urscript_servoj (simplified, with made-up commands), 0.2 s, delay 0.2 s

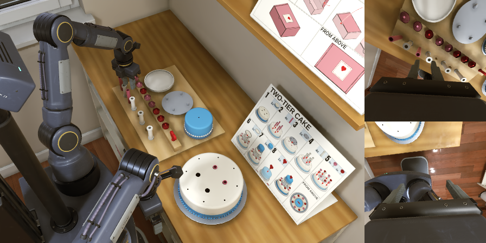R joints -38 -24 -2 123 -17 93 37, 200 -199 333, 0 0 -100, 0 -100 0, 110. L joints 17 19 -16 102 -14 50 3, 387 436 147, 1 -1 -100, 46 -89 1, 30. Torso joints 588. Base. Camera 95 -614 1238, 28 55 -78, 88 -47 -1
right: servoj([-0.6623, -0.4260, -0.0361, 2.1522, -0.2958, 1.6227, 0.6458])
right: rq_move(0)
left: servoj([0.3003, 0.3282, -0.2871, 1.7719, -0.2488, 0.8744, 0.0527])
left: rq_move(186)
set_torso([0.588])
set_base([0.000, 0.000, 0.0000])

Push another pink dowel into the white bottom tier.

left: servoj([0.3684, 0.3786, -0.3048, 1.7478, -0.2176, 0.8269, 0.0148])
set_base([0.000, 0.000, 0.0001])
